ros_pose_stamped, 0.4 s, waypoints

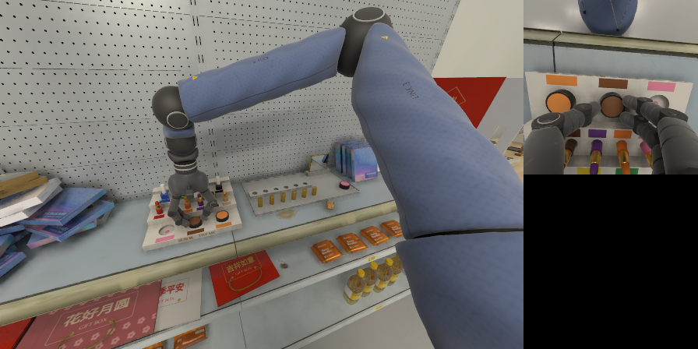R 637 42 51, 2 4 -100, -2 100 4, 33, tips 0 -28 176, 15 29 178, -15 27 177. Base. Head -18 28. Camera 143 -32 451, 84 -27 -47, -31 -95 0
pose: {position: {x: 0.6372, y: 0.0417, z: 0.0510}, orientation: {x: -0.009, y: 1.000, z: 0.021, w: 0.012}}
gripper: {position: 0.0334}
thumb: {thumb_x: 0.0000, thumb_y: -0.0282, thumb_z: 0.1760}
index: {index_x: 0.0152, index_y: 0.0286, index_z: 0.1779}
middle: {middle_x: -0.0152, middle_y: 0.0268, middle_z: 0.1773}
base: {forward: 0.0000, left: 0.0000, turn_left: 0.000}
head: {pan: -0.316, tilt: 0.487}

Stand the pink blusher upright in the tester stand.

pose: {position: {x: 0.6387, y: 0.0231, z: 0.0681}, orientation: {x: 0.022, y: 0.999, z: 0.021, w: 0.012}}
gripper: {position: 0.0644}
thumb: {thumb_x: 0.0000, thumb_y: -0.0483, thumb_z: 0.1760}
index: {index_x: 0.0152, index_y: 0.0467, index_z: 0.1779}
middle: {middle_x: -0.0152, middle_y: 0.0469, middle_z: 0.1774}
base: {forward: 0.0000, left: 0.0002, turn_left: 0.000}
